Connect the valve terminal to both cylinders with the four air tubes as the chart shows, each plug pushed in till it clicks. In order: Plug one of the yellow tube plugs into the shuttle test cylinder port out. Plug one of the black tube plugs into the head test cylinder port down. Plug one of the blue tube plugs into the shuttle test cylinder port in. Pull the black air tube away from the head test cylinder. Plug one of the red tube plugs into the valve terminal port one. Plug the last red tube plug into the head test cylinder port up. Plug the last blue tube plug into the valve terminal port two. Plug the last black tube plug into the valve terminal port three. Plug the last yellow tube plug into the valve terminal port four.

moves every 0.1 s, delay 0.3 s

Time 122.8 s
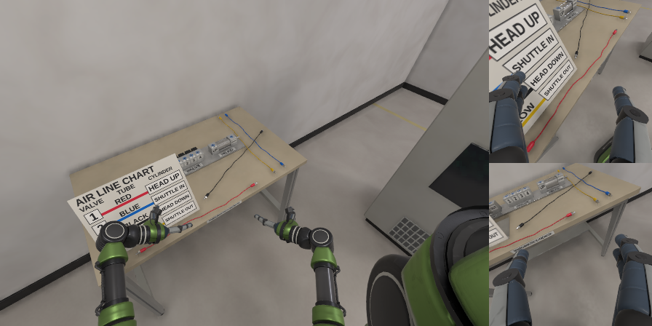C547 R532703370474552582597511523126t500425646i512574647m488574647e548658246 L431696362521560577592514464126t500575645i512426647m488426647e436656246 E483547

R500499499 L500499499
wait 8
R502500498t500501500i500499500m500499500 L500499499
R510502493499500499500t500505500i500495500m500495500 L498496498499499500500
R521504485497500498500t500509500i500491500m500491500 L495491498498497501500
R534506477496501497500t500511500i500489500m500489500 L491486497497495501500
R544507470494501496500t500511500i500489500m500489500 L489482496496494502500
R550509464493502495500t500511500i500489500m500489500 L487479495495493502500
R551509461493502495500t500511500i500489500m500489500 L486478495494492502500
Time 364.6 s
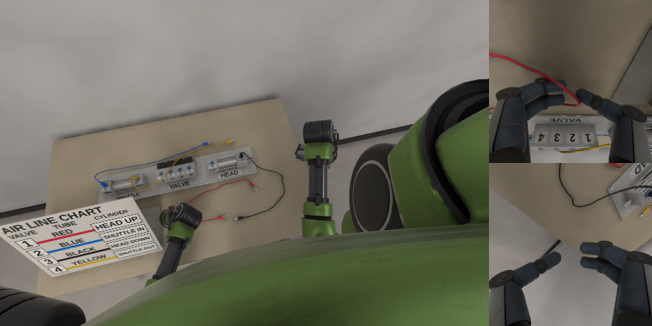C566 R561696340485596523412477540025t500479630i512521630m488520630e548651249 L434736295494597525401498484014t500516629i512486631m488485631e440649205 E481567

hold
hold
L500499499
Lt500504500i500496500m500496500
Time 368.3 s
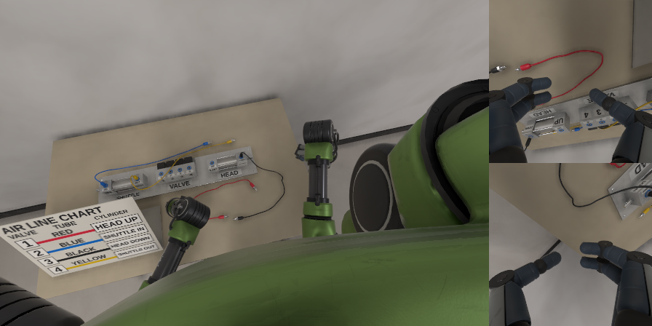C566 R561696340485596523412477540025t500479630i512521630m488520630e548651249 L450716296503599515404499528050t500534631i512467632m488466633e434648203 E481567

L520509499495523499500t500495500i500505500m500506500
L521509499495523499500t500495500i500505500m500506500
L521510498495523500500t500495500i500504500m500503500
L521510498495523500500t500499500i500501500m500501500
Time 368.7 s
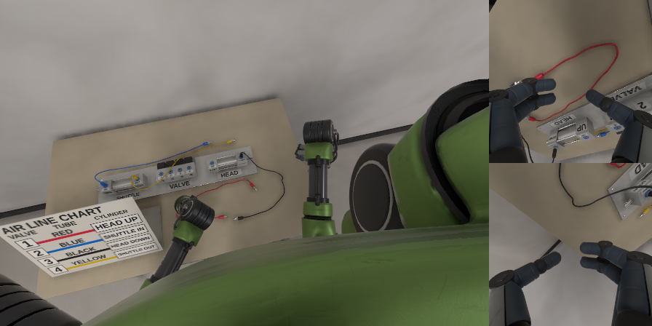C566 R561696340485596523412477540025t500479630i512521630m488520630e548651249 L456719295507599508414502551037t500529629i512474631m488475631e433648204 E481567

L521509498495524500500t500495498i500504499m500504498
L521509499495524499500t500498500i500501500m500501500
L521509498495523499500t500496499i500503499m500503499
L521510498495523499500t500501501i500500501m500500501
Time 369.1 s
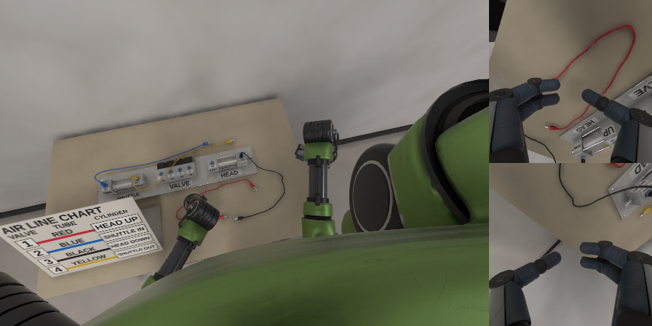C566 R561696340485596523412477540025t500479630i512521630m488520630e548651249 L464722295508600500432506573028t500524629i512478630m488478631e433649207 E481567

L521510498496523500500t500500501
L521511498496523500500
L520511498496523500500
L518511498496522500500
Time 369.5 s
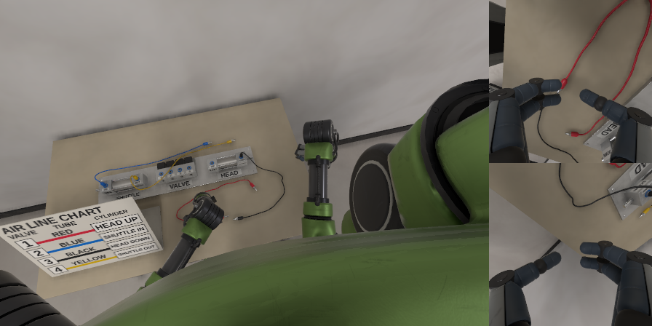C566 R561696340485596523412477540025t500479630i512521630m488520630e548651249 L470725294507599493449510586025t500521629i512480630m488480630e433650209 E481567

L515511498496521500500
L512510498497518500500
L508509498497514500500
L505506499498510499500
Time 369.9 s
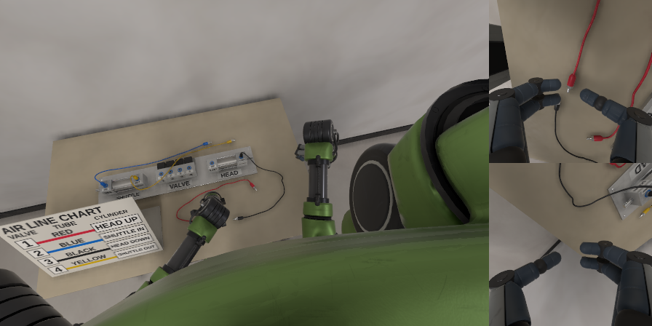C566 R561696340485596523412477540025t500479630i512521630m488520630e548651249 L476729294504599486475514596025t500522630i512479631m488480631e434651213 E481567

hold
hold
hold
L500500499
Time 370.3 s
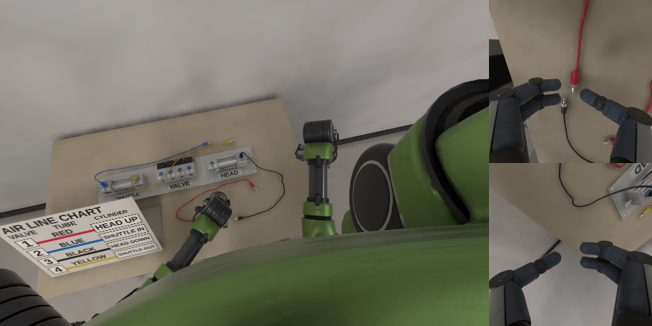C566 R561696340485596523412477540025t500479630i512521630m488520630e548651249 L478731293502599483487517598025t500522630i512479631m488480631e435651215 E481567

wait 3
L496509498500499500500
L492518498500498501500
L492524497
L495523498
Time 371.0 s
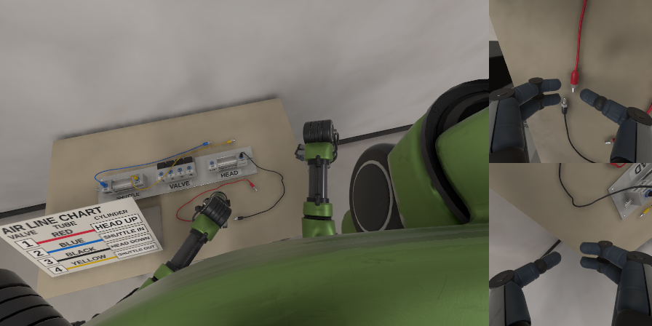C566 R561696340485596523412477540025t500479630i512521630m488520630e548651249 L478732293502598483488517598025t500522630i512479631m488480631e435651215 E481567

L498517499501499500500
L499512499t500496500i500504500m500504500
L500507499t500498499i500502499m500502499
L500505499t500497500i500504500m500503500
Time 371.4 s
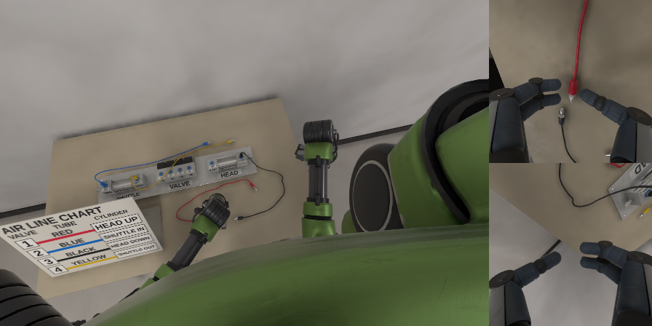C566 R561696340485596523412477540025t500479630i512521630m488520630e548651249 L476738293502598483486517598025t500522630i512479631m488480631e436651215 E481567

L500503499t500495500i500505500m500505500
L500503500i500505500
Lt500496501i500505500m500505500
L500502499t500496501i500505500m500505500
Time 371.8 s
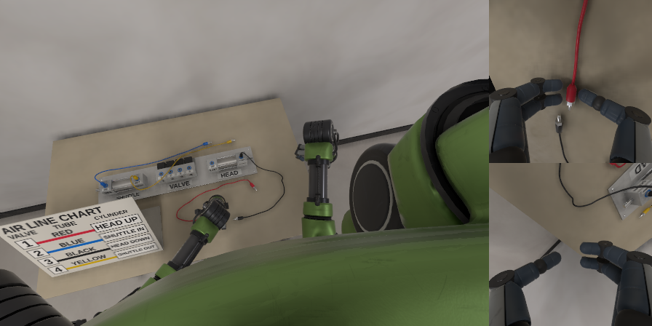C566 R561696340485596523412477540025t500479630i512521630m488520630e548651249 L476741293502599483486517598019t500518629i512482631m488482631e436651216 E481567

Lt500498501i500505500m500501500
Lt500501500i500501499m500501499
Lt500498499i500502498m500503498
Lt500495497i500504497m500506497
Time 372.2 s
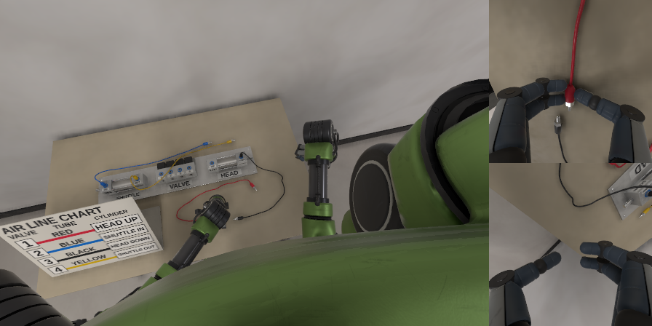C566 R561696340485596523412477540025t500479630i512521630m488520630e548651249 L476741293502599484486516598009t500513629i512487631m488487631e437651216 E481567

L500499499t500493496i500505497m500507497
L500496499m500506497
L500490499
L500482499t500496499i500503499m500504499
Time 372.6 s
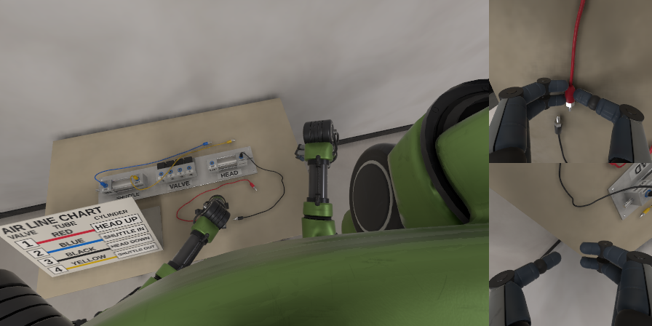C566 R561696340485596523412477540025t500479630i512521630m488520630e548651249 L476742293502599484486517598007t500512628i512489630m488488630e437651216 E481567

L497477501501502503500
L493475505502504508500m500504498
L486476510504506513500t500496498
L479476516506507517500
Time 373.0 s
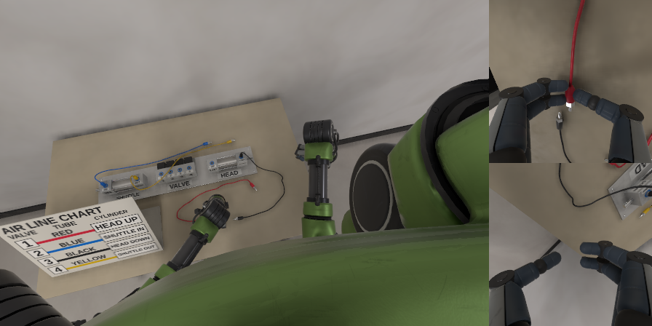C566 R561696340485596523412477540025t500479630i512521630m488520630e548651249 L476737293502599484486516598007t500512629i512489631m488488631e436651215 E481567

L473476520507508519500
L468476523507508521500
L466476524507508521500
L464476525507508522500t500495497i500504498
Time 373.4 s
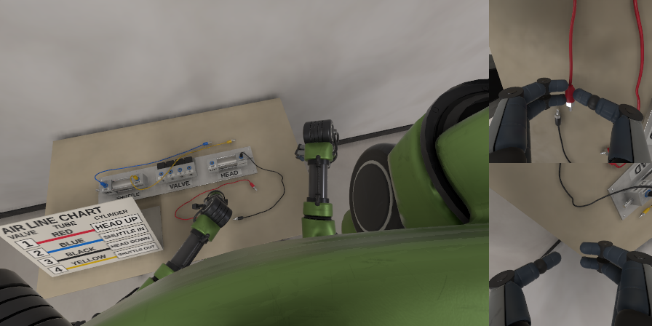C566 R561696340485596523412477540025t500479630i512521630m488520630e548651249 L470730297485598489491509599007t500512629i512488631m488488631e436651215 E481567

L463477526508508522500i500505497m500505497
L462477527508508522500t500494496
L461477528508508522500
L461477528507508522500i500506497m500506497
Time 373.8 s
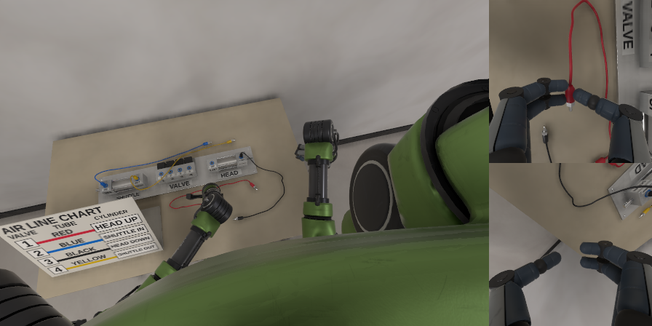C566 R561696340485596523412477540025t500479630i512521630m488520630e548651249 L460723305466594497498502600006t500512629i512489631m488488631e436651216 E481567

L461477528507508522500t500494497
L461477527507508522500
L461477527507508522500
L461477527507508522500
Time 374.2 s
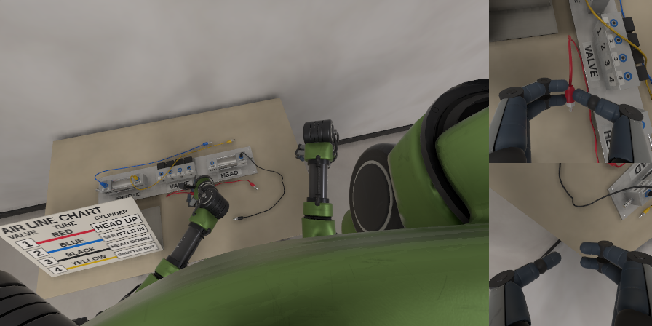C566 R561696340485596523412477540025t500479630i512521630m488520630e548651249 L447716314445583508507494600006t500511628i512489631m488488630e438652217 E481567

L461479527506508523500
L461480526506508523500
L461483525506508523500
L461486524505508522500
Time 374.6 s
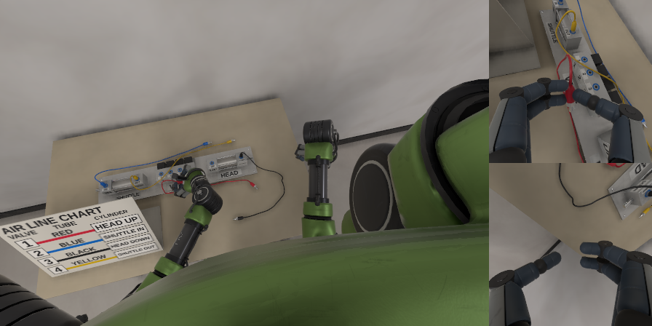C566 R561696340485596523412477540025t500479630i512521630m488520630e548651249 L435709323429567519517490598006t500511628i512489631m488488630e439652218 E481567

L464492521504508522500
L469499517503509522500
L476507512502509522500
L482513508502510522500
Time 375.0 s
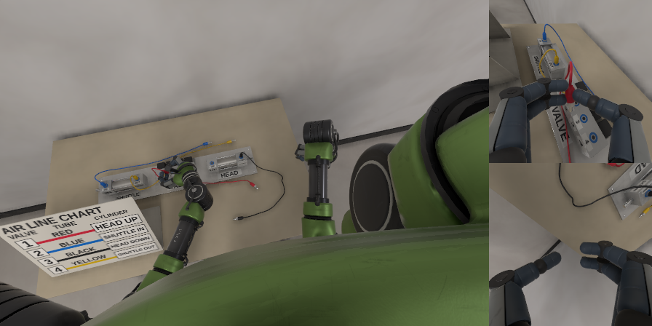C566 R561696340485596523412477540025t500479630i512521630m488520630e548651249 L422703332417547529527490596006t500511628i512489631m488488630e442652219 E481567

L487518505501510522500t500496498m500505498
L490521502500510522500t500497499i500505497m500504498
L494523501500510521500
L496523500500509519500
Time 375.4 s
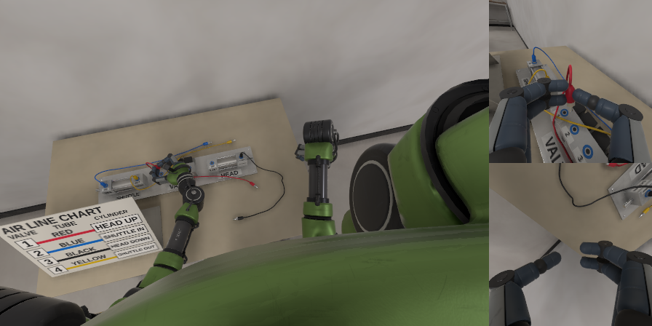C566 R561696340485596523412477540025t500479630i512521630m488520630e548651249 L414704336411525538538496592005t500511628i512489631m488488630e443652222 E481567

L497521499500508516500
L498518499499507513500
L499513499499506509500
hold
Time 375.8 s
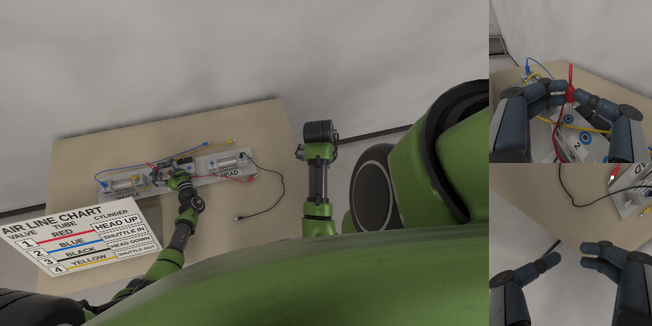C566 R561696340485596523412477540025t500479630i512521630m488520630e548651249 L412711337412505547547505588006t500512628i512489631m488488630e445653228 E481567

hold
hold
hold
hold
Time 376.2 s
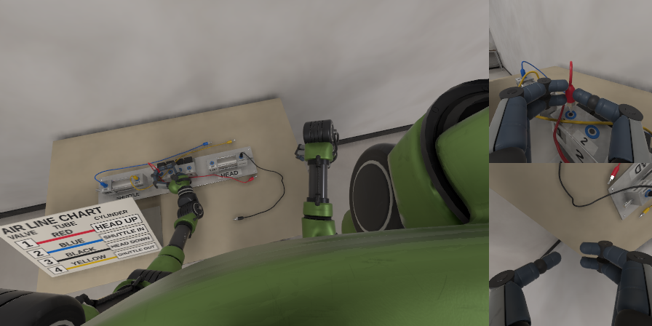C566 R561696340485596523412477540025t500479630i512521630m488520630e548651249 L411715337415497552552511585006t500512628i512489631m488488630e445653233 E481567

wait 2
L500501498500500502500t500494497i500507496m500505498
L500502498501500504500t500491495i500509495m500507497
L500503499501500506500m500508496
L500504499t500491495i500510494
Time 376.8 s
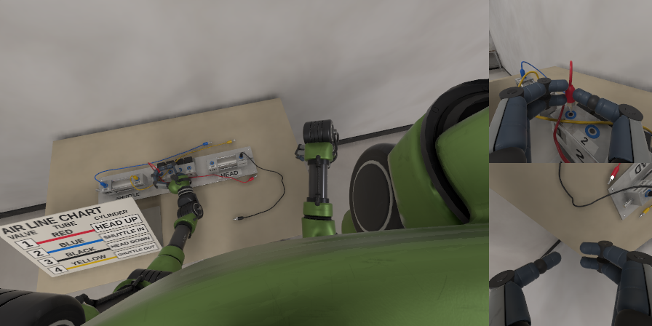C566 R561696340485596523412477540025t500479630i512521630m488520630e548651249 L411715337415497552552511585006t500511628i512489631m488489630e445653233 E481567

L500505500
L500506499
L500507499
L500506499
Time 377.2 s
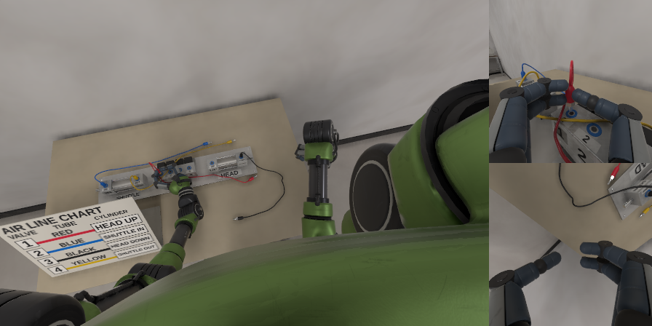C566 R561696340485596523412477540025t500479630i512521630m488520630e548651249 L411716337415493552551513585005t500510628i512489631m488489631e445653237 E481567

L500506499
L500506499
L500507498t500491495i500511493m500510495
L500507499t500489493m500511494
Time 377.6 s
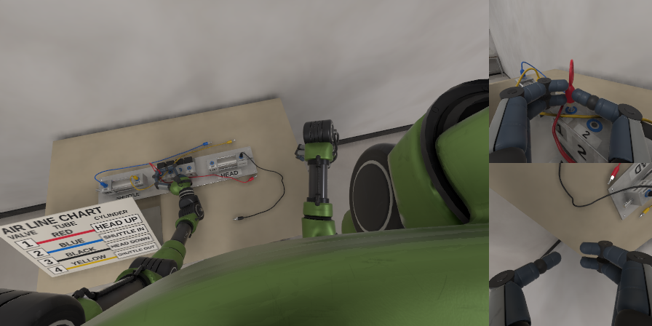C566 R561696340485596523412477540025t500479630i512521630m488520630e548651249 L411719337415492552551513585005t500510628i512489631m488489631e446652241 E481567

L500507498t500487492i500512493m500512493
L500508498t500488492
Li500513492
L499507498
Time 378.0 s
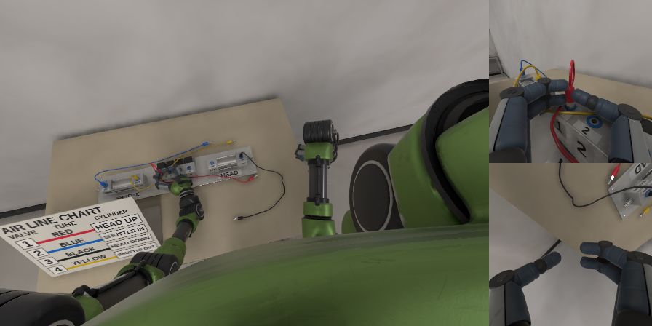C566 R561696340485596523412477540025t500479630i512521630m488520630e548651249 L411720337415492552551513585004t500509627i512489631m488488631e446652243 E481567

hold
hold
hold
L500502497
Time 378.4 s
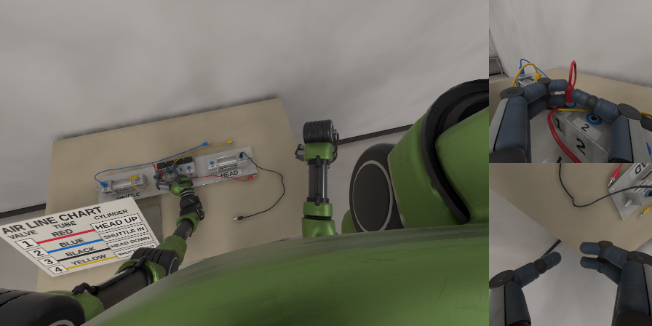C566 R561696340485596523412477540025t500479630i512521630m488520630e548651249 L411721338415492552551513585004t500509627i512488632m488488631e446651246 E481567

L500500497t500493496i500509494m500509495
L503498495t500503500i500500497m500500498
L508494492t500511502i500493499m500493499
L518491487499500497500t500512503i500491499m500492500
L526486482497500494500m500491500
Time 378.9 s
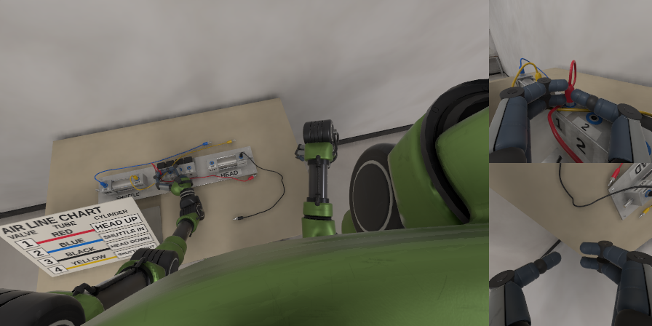C566 R561696340485596523412477540025t500479630i512521630m488520630e548651249 L412721337415492552551513585005t500510627i512488631m488488631e446652244 E481567

L531476480494500490500t500504501i500496500m500496500
L531466480492500487500t500502500i500498500m500497500
L527460485494498485500t500508500i500492500m500493500
L523461490497496483500t500503500i500497500m500498500
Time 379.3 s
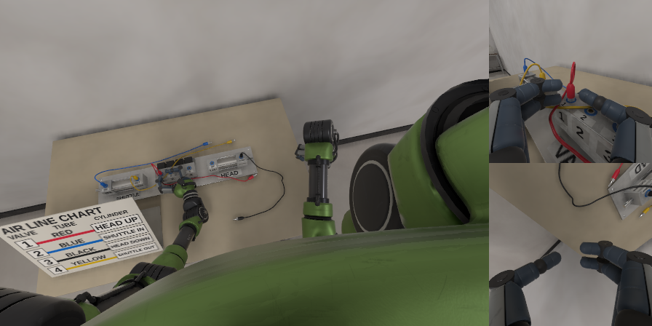C566 R561696340485596523412477540025t500479630i512521630m488520630e548651249 L418718332414498552551513585024t500521630i512480630m488480630e445653231 E481567

L521462495500493482500t500509500i500491500m500491500
L522464497500490481500t500503500i500498500m500497500
L527467498500489480500t500510504i500490504m500490504
L533473497499489479500t500509509i500492507m500493507
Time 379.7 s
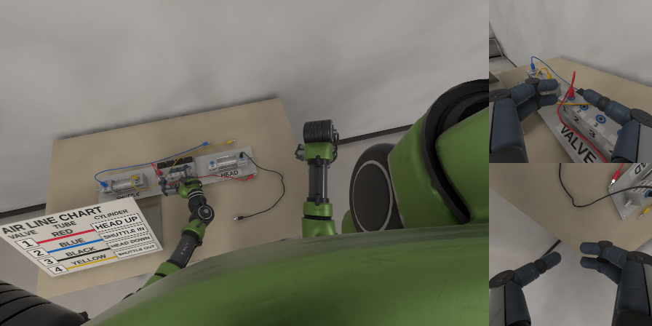C566 R561696340485596523412477540025t500479630i512521630m488520630e548651250 L425707329414513549550510586033t500526630i512476631m488476630e441652219 E481567

L539481496497489478500t500509508i500490508m500491508
L543488496496489478500t500508509i500493508m500492508
L545493496495489478500t500506507i500492509m500491509
L546497496494490479500t500504503i500497503m500497503
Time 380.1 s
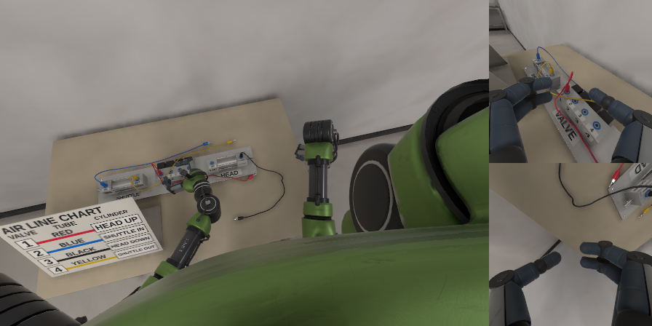C566 R561696340485596523412477540025t500479630i512521630m488520630e548651249 L435697328414535538540499592056t500538637i512464637m488465637e438652217 E481567

L547499496494490479500t500508503i500491504m500492504
L547500496493490479500t500502502i500498502m500498502
L548500496493490479500t500509502i500490502m500490502
L548501495493491478500t500515501i500485501m500485501
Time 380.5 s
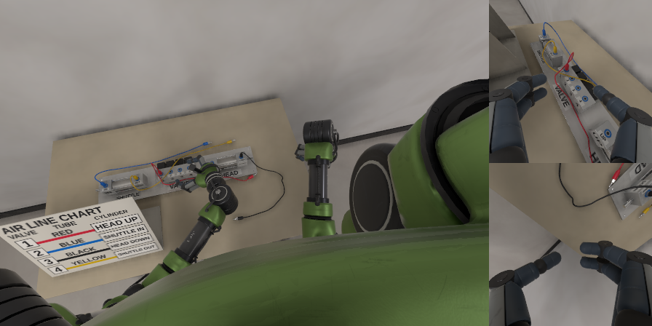C566 R561696340485596523412477540025t500479630i512521630m488520630e548651249 L448696327420554528530496595069t500544643i512458644m488458644e440652222 E481567

L547501495493491478500t500521501i500482501m500482501
L547502495492491478500t500519501i500482501m500482501
L546503495492491479500
L546505495492491479500t500508499i500491499m500491499
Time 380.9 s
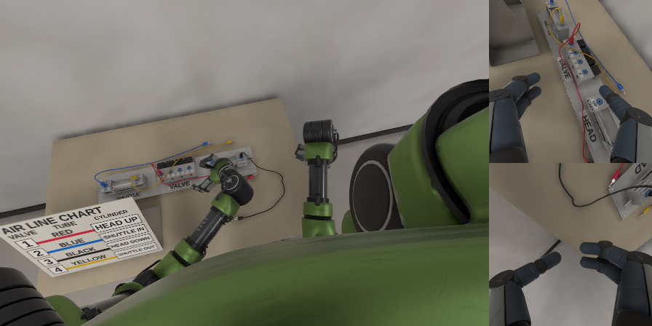C566 R561696340485596523412477540025t500479630i512521630m488520630e548651249 L463697325433572515520498598096t500557646i512444647m488444647e445653230 E481567

L546508495492491479500t500504499
L545511494491490479500
L544517494491490479500i500499500m500499500
L543524494491491479500
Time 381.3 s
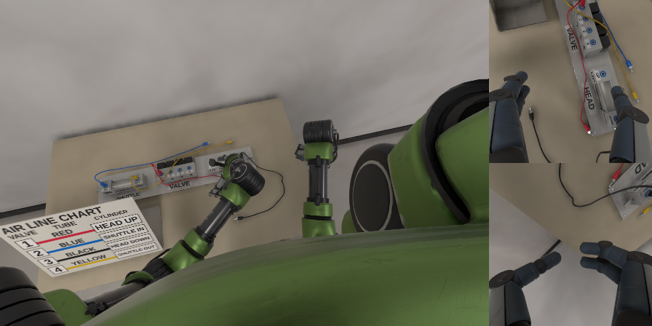C566 R561696340485596523412477540025t500479630i512521630m488520630e548651249 L480699324452588502509503600126t500574646i512427647m488427647e451652238 E481567

L541533494491491479500
L539539494491491479500
L533540494491491480500
L528538494492492482500
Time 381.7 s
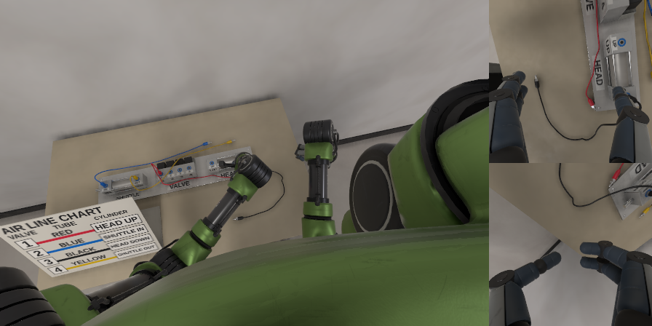C566 R561696340485596523412477540025t500479630i512521630m488520630e548651249 L494706322473596489500512599126t500575645i512426647m488426646e455651243 E481567

L520532495494493485500
L513525497495494488500
L507516498497496491500
L503508498
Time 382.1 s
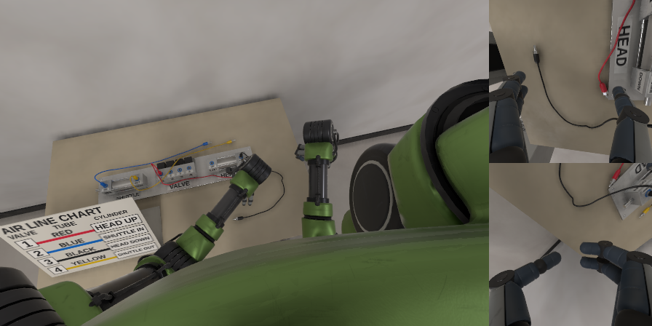C566 R561696340485596523412477540025t500479630i512521630m488520630e548651249 L504719320494597478495522598126t500575645i512426647m488426647e457650247 E481567

hold
hold
hold
hold
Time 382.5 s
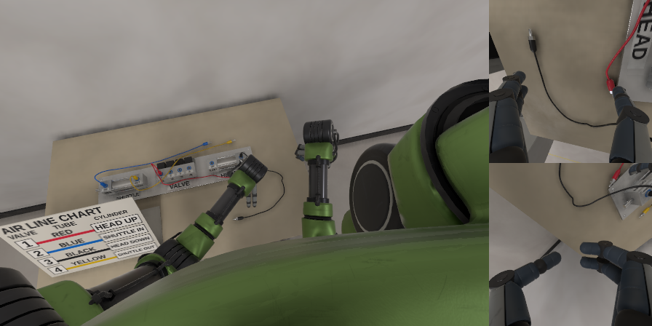C566 R561696340485596523412477540025t500479630i512521630m488520630e548651249 L507723320502597475493525597126t500575645i512426647m488426647e457650247 E481567

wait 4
L496507498
L493515498
L491521498
L492521498
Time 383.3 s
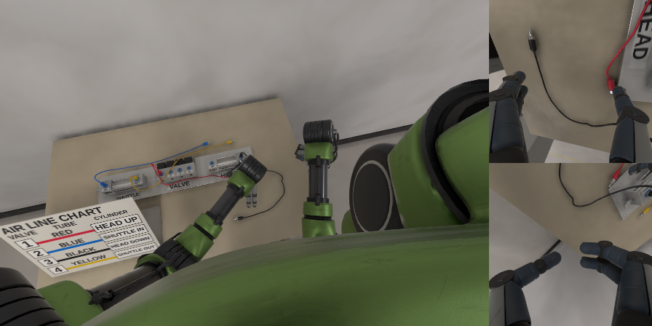C566 R561696340485596523412477540025t500479630i512521630m488520630e548651249 L507723320502597475493525597126t500575645i512426647m488426647e457650247 E481567

L495518498
L497515497
L499511497
L501507494
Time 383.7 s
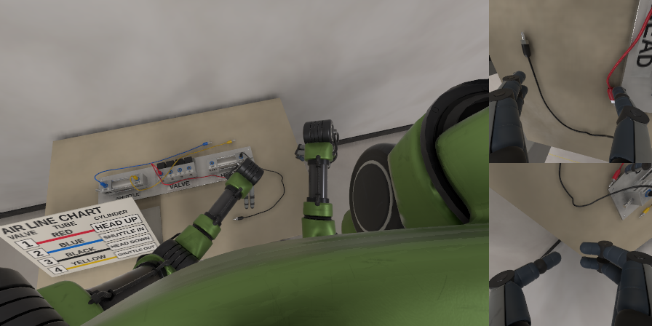C566 R561696340485596523412477540025t500479630i512521630m488520630e548651249 L504730320502597475493525597126t500575645i512426647m488426647e457650247 E481567

L503503491
L506501488
L508500486
L510500485
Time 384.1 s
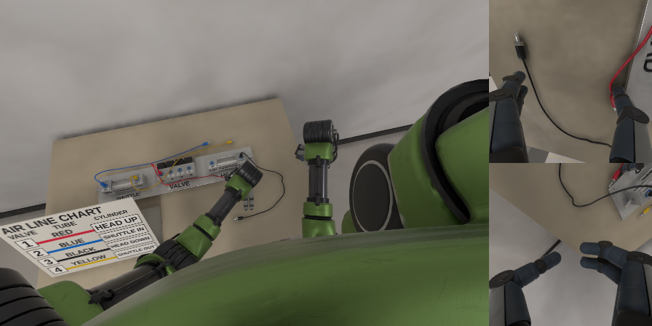C566 R561696340485596523412477540025t500479630i512521630m488520630e548651249 L504733318502597475493525597126t500575645i512426647m488426647e457650247 E481567

L512500485
L513499486
L512499489
L510499492
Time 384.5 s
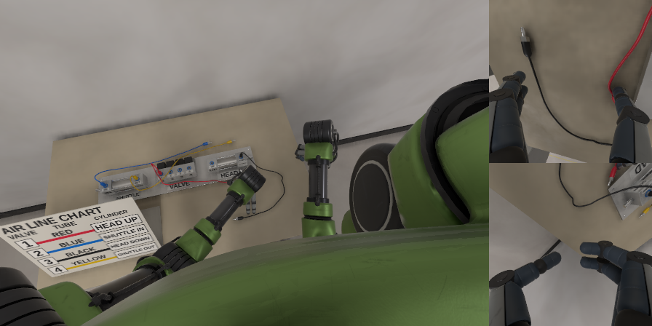C566 R561696340485596523412477540025t500479630i512521630m488520630e548651249 L507733315502597475493525597126t500575645i512426647m488426647e456651245 E481567

L506500495
hold
hold
hold
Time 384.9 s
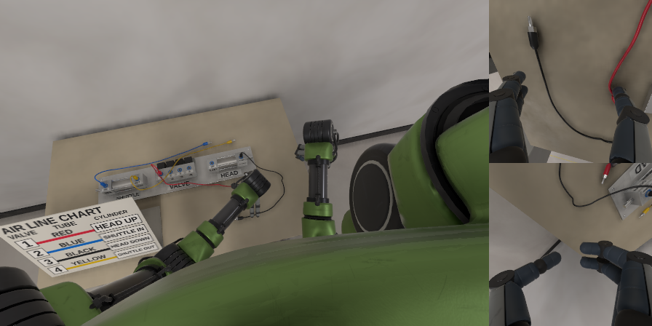C566 R561696340485596523412477540025t500479630i512521630m488520630e548651249 L510733312502597476493525597126t500575645i512426647m488426647e457651245 E481567

hold
hold
hold
hold
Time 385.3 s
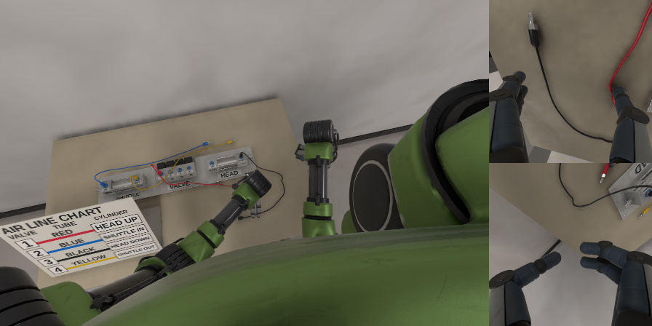C566 R561696340485596523412477540025t500479630i512521630m488520630e548651249 L511733312502597475493525597126t500575645i512426647m488426647e457651245 E481567

hold
R493501503500501501500 L499495499
R485502507500502502500 L497490500
R473505511501503504500 L496481500
